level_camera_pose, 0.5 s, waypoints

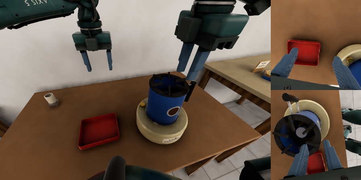R 131 127 234, -1 100 4, 28 4 -96, 30. L -138 182 366, -1 100 0, 99 1 15, 69. Base. Head -9 39. Camera 439, 0 63 78, 100 0 0
R533532308499600504528504404030 L465546342499600500599501515069 B500500500 E500500

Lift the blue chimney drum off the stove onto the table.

R533549308499600504528504404030 L466546341500600500599500515070
